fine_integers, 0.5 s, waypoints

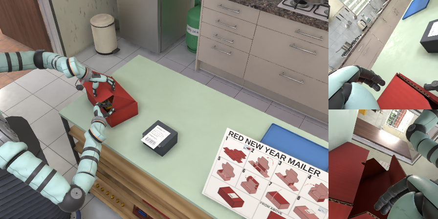R 520 -119 128, 92 28 -27, -17 92 37, 16, tips 11 19 104, 17 46 104, 3 49 103. L 526 -78 187, 10 -2 -99, -98 20 -10, 72, tips 13 4 104, 18 -81 105, 3 -80 105. Base. Camera 129 -1053 1102, 43 56 -71, 80 -60 1
51981,-11931,12809,912,18714,4750,1581,1127,1910,10352,1723,4603,10395,338,4899,10317,52611,-7809,18679,-19480,23764,-1189,7202,1255,406,10400,1769,-8066,10520,313,-8046,10514,0,0,0

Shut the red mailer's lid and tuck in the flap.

50716,-16410,13047,1420,20470,5686,1401,1332,2249,10434,1758,5528,10541,339,4320,10503,52574,-7782,18627,-19476,23750,-1220,6884,1268,132,10497,1762,-8057,10500,315,-8054,10515,-2,-13,2
